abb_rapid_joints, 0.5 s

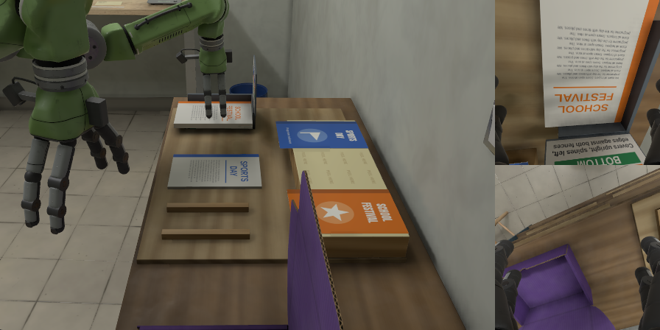R joints -11 18 89 9 67 -156 -13, 568 -105 266, 0 0 -100, 0 100 0, 126, tips 18 -74 147, 18 74 147, -18 74 147, -18 -74 147. L joints 44 20 44 43 36 -127 -66, 451 609 101, -4 18 -98, -42 89 18, 126, tips 19 85 140, 18 -86 139, -18 -85 140, -18 86 139. Torso joints 768. Base. Camera 969 -575 644, -29 81 -50, 94 34 2
T_ROB_R: MoveAbsJ [-10.6,18.4,88.7,8.8,66.8,-155.9,-12.5], vmax, fine, tool0;
T_ROB_R: g_MoveTo 126.1;
T_ROB_R: Set_thumb [18.4,-73.8,146.7];
T_ROB_R: Set_index [18.4,73.7,146.7];
T_ROB_R: Set_middle [-18.4,73.7,146.7];
T_ROB_R: Set_ring [-18.4,-73.7,146.7];
T_ROB_L: MoveAbsJ [44.0,19.9,44.1,43.3,35.8,-126.8,-66.3], vmax, fine, tool0;
T_ROB_L: g_MoveTo 126.1;
T_ROB_L: Set_thumb [18.5,85.5,139.6];
T_ROB_L: Set_index [18.4,-85.6,139.3];
T_ROB_L: Set_middle [-18.4,-85.5,139.5];
T_ROB_L: Set_ring [-18.4,85.7,139.5];
Set_torso [768.0];
Set_base [0.0,0.0,0.0];

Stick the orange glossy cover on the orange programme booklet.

T_ROB_R: MoveAbsJ [-10.7,18.4,88.6,8.8,66.8,-155.9,-12.5], vmax, fine, tool0;
T_ROB_L: MoveAbsJ [36.2,6.7,57.7,46.7,45.9,-124.6,-36.5], vmax, fine, tool0;
T_ROB_L: g_MoveTo 115.4;
T_ROB_L: Set_thumb [18.5,68.5,146.3];
T_ROB_L: Set_index [18.4,-62.2,146.2];
T_ROB_L: Set_middle [-18.4,-61.6,146.5];
T_ROB_L: Set_ring [-18.4,61.6,146.5];
Set_base [-0.1,0.0,0.0];
